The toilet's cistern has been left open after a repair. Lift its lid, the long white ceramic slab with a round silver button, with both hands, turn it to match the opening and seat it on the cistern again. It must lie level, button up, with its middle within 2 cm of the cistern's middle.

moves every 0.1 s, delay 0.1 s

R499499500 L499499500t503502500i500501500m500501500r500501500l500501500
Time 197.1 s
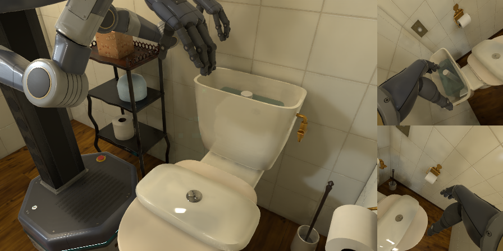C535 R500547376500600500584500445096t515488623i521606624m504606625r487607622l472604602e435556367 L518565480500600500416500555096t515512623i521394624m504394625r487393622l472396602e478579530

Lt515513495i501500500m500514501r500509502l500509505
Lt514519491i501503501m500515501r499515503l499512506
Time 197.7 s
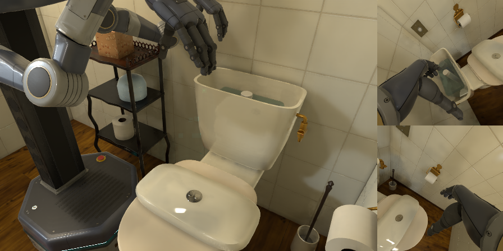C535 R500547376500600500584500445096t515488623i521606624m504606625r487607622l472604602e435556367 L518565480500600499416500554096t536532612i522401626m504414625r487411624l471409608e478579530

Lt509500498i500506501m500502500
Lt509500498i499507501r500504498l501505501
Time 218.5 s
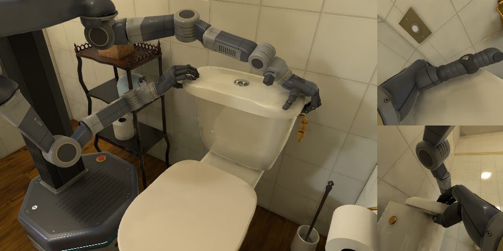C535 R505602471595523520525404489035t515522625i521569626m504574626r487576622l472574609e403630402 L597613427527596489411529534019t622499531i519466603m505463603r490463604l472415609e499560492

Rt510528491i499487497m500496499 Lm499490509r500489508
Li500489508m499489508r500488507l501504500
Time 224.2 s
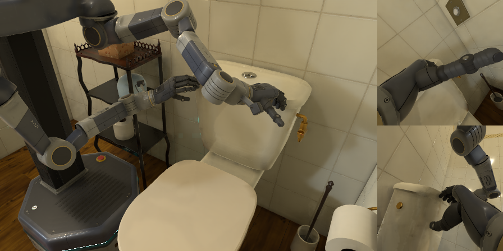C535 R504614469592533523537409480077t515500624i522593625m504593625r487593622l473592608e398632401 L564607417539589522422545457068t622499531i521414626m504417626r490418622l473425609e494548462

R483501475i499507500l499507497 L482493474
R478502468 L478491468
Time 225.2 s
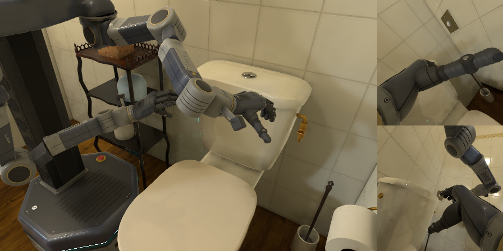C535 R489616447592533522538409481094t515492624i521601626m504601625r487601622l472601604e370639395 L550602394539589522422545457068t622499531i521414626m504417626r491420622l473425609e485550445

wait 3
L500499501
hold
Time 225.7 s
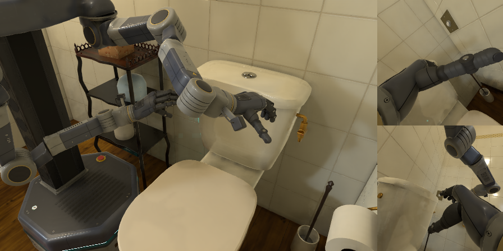C535 R489616447592533522537409480094t515492624i521601626m504601625r487601622l472601604e371639395 L550602394539589522422545457068t622499531i521414626m504417626r491420622l473425609e485550445

hold
hold
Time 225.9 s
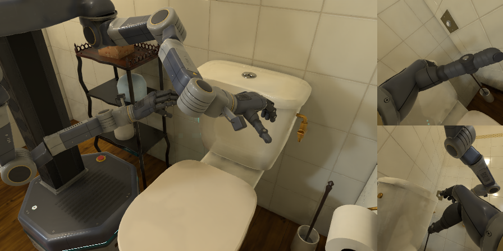C535 R489616447592533522538409480094t515492624i521601626m504601625r487601622l472601604e371639395 L550602394539589522422545457068t622499531i521414626m504417626r491420622l473425609e486550445

hold
hold
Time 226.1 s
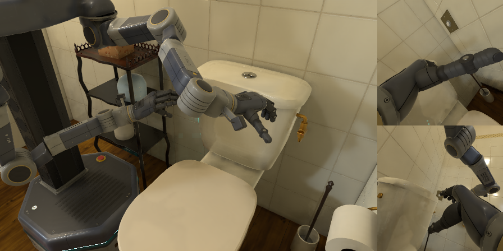C535 R489616447592533522537409480094t515492624i521601626m504601625r487601622l472601604e371639395 L550602394539589522422545457068t622499531i521414626m504417626r491420622l473425609e485550445

hold
hold
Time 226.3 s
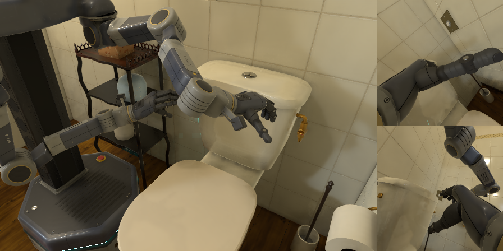C535 R489616447592533522537409480094t515492624i521601626m504601625r487601622l472601604e371639395 L550602394539589522422545457068t622499531i521414626m504417626r491420622l473425609e485550445

hold
hold
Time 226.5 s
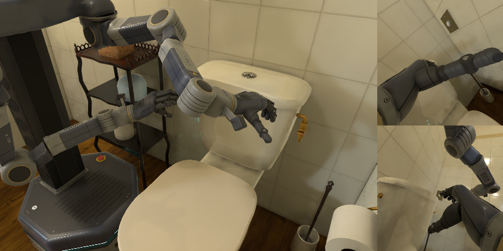C535 R489616447592533522537409480094t515492624i521601626m504601625r487601622l472601604e371639395 L550602394539589522422545457068t622499531i521414626m504417626r491420622l473425609e485550445

done
